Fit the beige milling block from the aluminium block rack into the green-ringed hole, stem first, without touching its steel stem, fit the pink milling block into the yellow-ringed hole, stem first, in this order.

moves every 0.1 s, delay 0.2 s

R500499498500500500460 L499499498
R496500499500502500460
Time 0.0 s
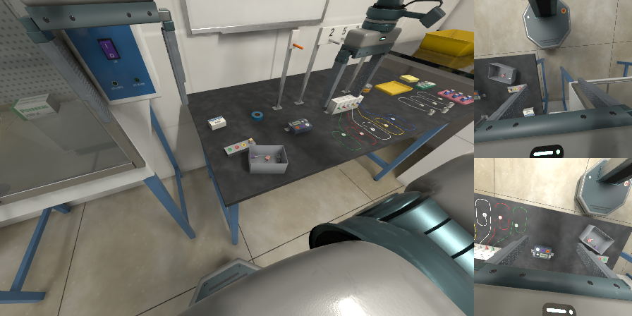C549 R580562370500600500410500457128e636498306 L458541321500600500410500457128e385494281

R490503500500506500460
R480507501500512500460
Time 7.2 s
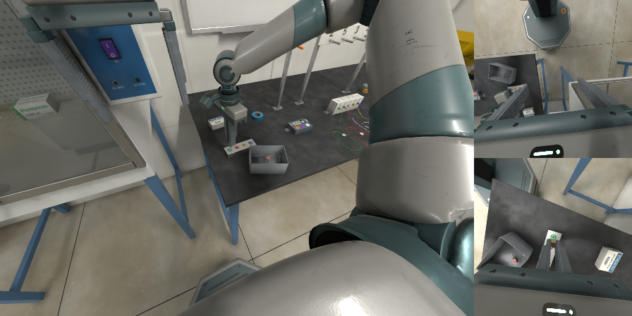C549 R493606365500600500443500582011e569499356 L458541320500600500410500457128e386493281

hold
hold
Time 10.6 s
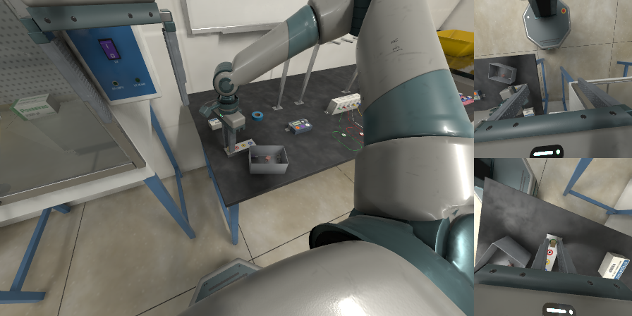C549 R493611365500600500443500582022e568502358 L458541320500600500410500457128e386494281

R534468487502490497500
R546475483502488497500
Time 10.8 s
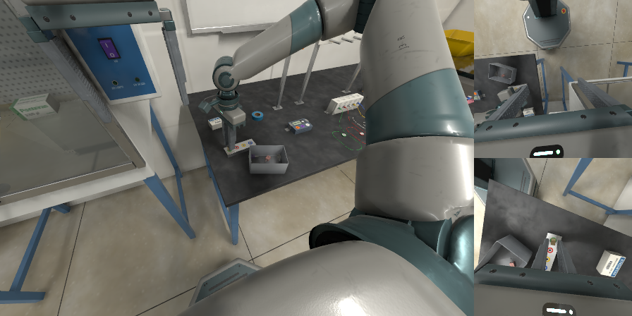C549 R494606364500600500441500581022e571500356 L458541320500600500410500457128e386493281

R554485480502487497500
R557492479502487497500
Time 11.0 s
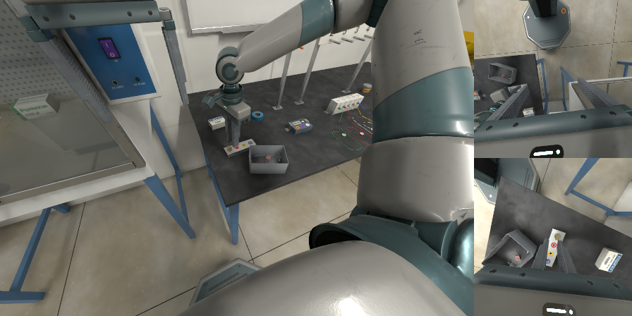C549 R500600363502600502437500577022e578498353 L458540320500600500410500457128e386493281

R557498479502487497500e552508483
R553502480502488497500e549512484
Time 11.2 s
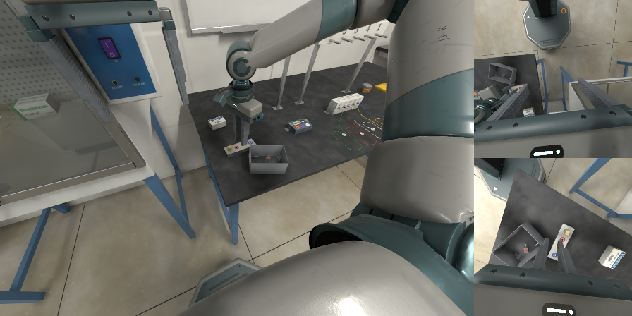C549 R509598360502600503431499572022e587497350 L458540320500600500410500457128e386493281

R544505483502490497500e541514487
R533506487502492497500
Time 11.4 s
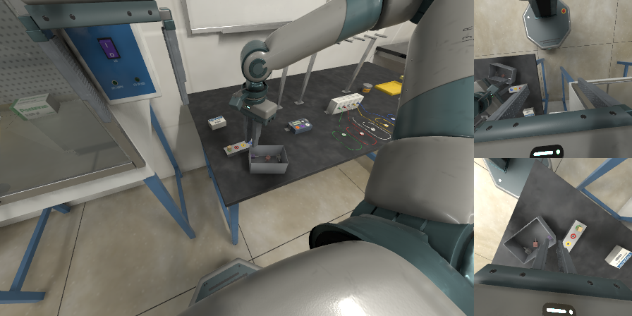C549 R518598357503600505426499567022e596499347 L458541320500600500410500457128e386493281

R520505491501495498500
hold
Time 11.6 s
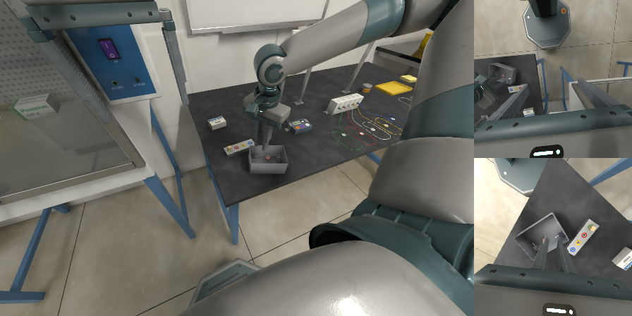C549 R525599354504600506422499563022e602501345 L458541321500600500410500457128e386494281

hold
hold
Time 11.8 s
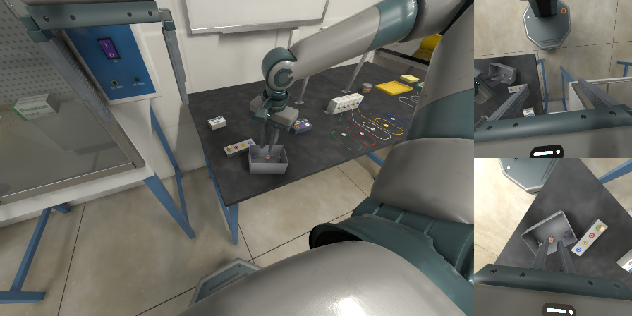C549 R528600353505600507420500561022e604502344 L458541321500600500410500457128e386493281

hold
R500506500500501500500
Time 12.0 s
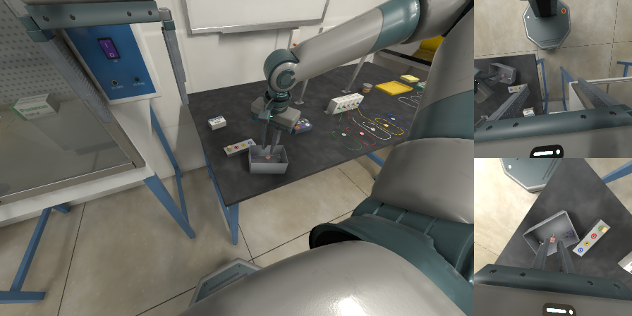C549 R529600353505600507420500560022e604502344 L458541321500600500410500457128e386493281

R500514500500502500500
R501525501
R501531501500502500500
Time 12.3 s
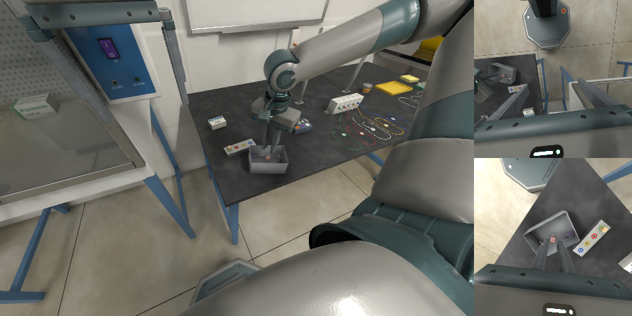C549 R529601353505600507420500561022e604503345 L458540321500600500410500457128e386493281

R501531501
R501527501e494516512
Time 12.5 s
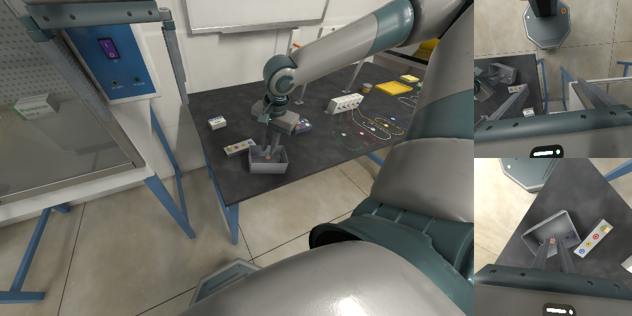C549 R529607353506600507421500562022e602504346 L458540321500600500410500457128e386493281

R501521500
R501515500
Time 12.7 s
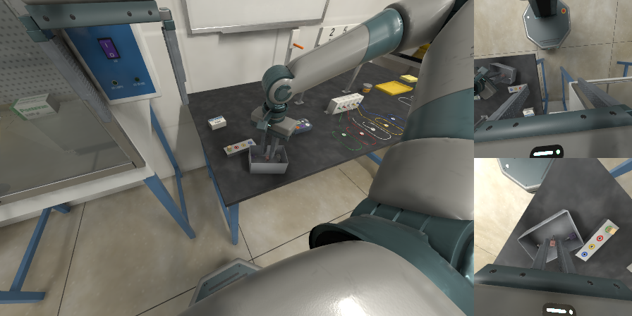C549 R529611354506600507422500562022e601507348 L458541321500600500410500457128e386493281

R500509499
hold
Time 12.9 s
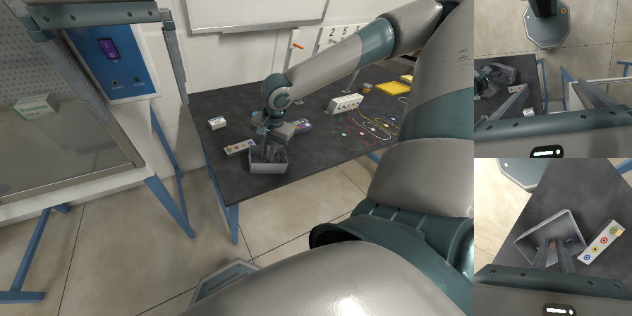C549 R529615354506600507422500562022e601509349 L458541320500600500410500457128e386494281

hold
hold
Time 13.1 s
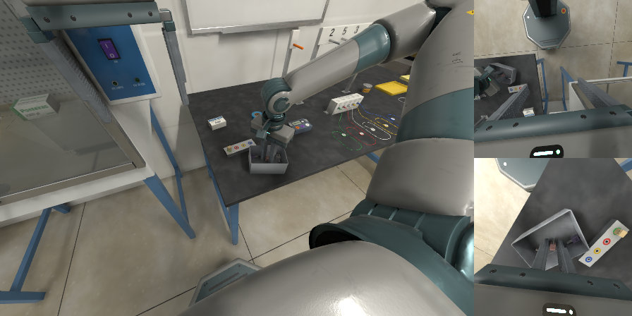C549 R529616354505600507422500562022e601510350 L458541320500600500410500457128e386494281

R500499499
R500499499500500500478
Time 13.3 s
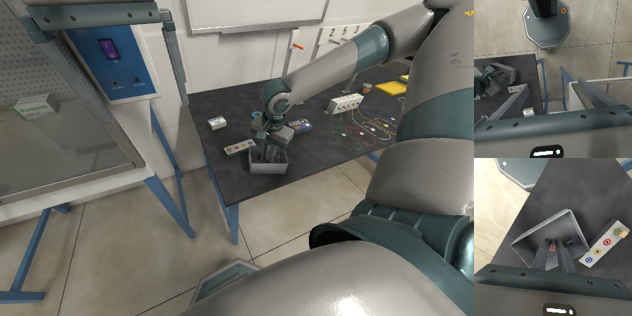C549 R529616354505600507422500562022e601510350 L458541320500600500410500457128e386494281

hold
hold
hold
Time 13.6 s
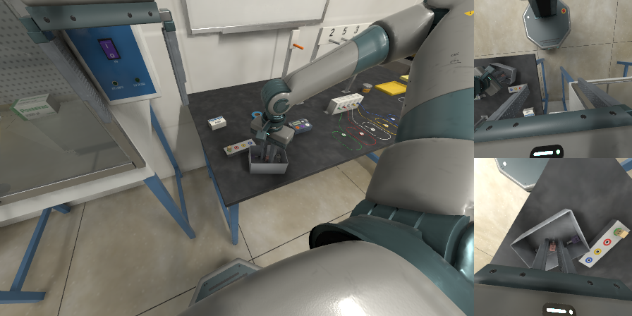C549 R529616354505600507422500562013e601510350 L458541320500600500410500457128e386494281

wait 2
R499491498
R499482498
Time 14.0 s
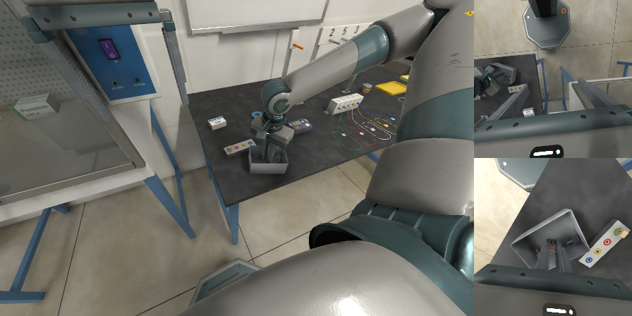C549 R529616354505600507422500562013e601510350 L458541320500600500410500457128e386494281

R498467497
R497456497500499500500e506481486
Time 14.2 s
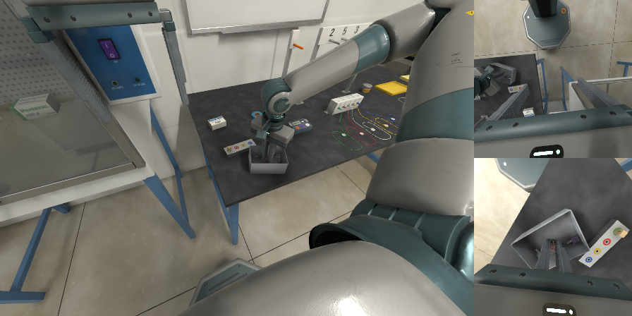C549 R529614354505600507422500562013e601508349 L458541320500600500410500457128e386494281

R497453503500494499500e508484487
R499458512500487499500e509489488
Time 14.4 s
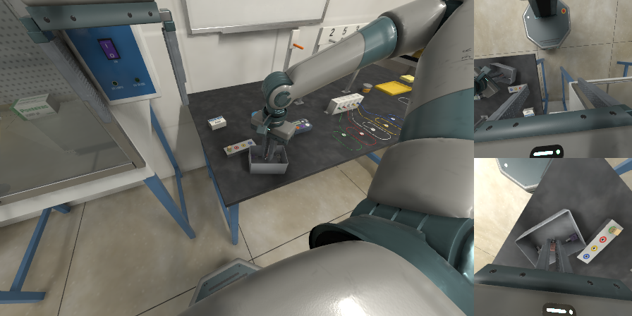C549 R529608354505600507422500562013e603505347 L458541320500600500410500457128e386494281

R501471524500481499500e509499494
R503483533500478500500e508505498
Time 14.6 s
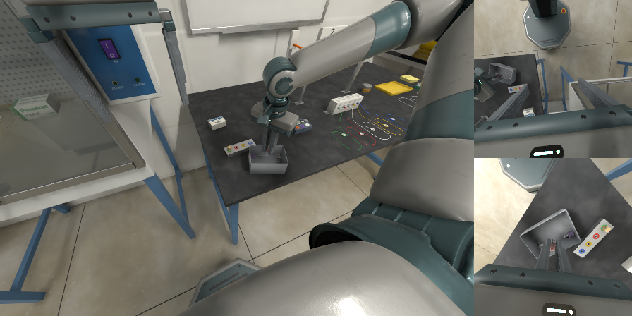C549 R529599356505600507417500556013e604503345 L458541321500600500410500457128e386494281

R504492539500477500500e506508501
R504498542501477500500e503511504
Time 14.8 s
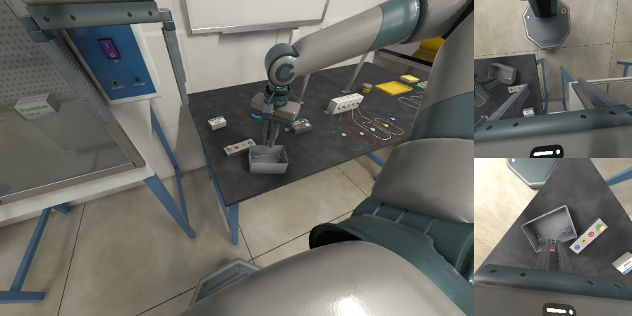C549 R529597360504600507412500547013e606504344 L458541321500600500410500457128e386494281

R504505540501477500500
R503514536501477500500
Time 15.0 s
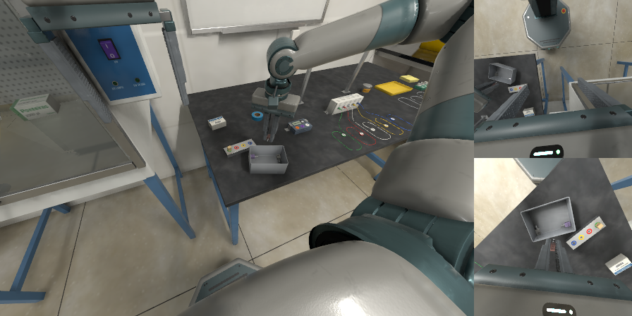C549 R530597367503600507407500536013e607505344 L458541321500600500410500457128e386494281

R502525525501477500500
R501534514501477500500
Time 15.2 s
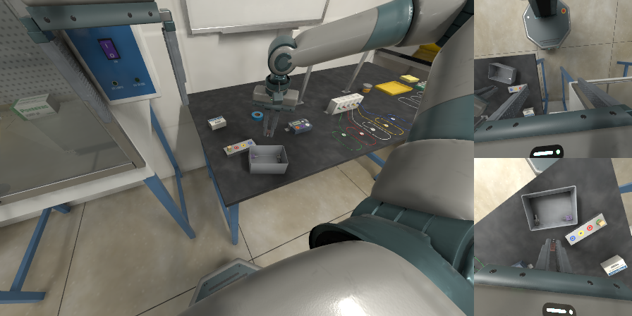C549 R530600374502600508402500520013e607508345 L458541320500600500410500457128e386494281

R501537506501478500500
R500536501501480500500
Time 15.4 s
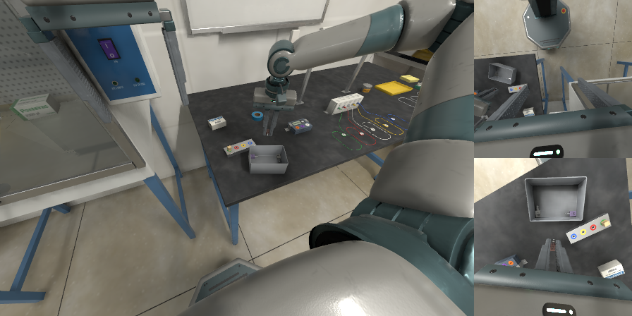C549 R530604377501600508401500511013e607510347 L458541320500600500410500457128e386494281

R500532499500485500500
R500526499500491500500e491504507
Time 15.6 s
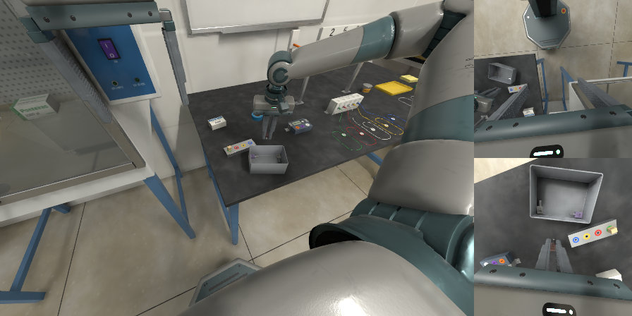C549 R530610377500600509400500499013e607513348 L458541320500600500410500457128e386494281

R500516499e492499504
R500508499501498500510
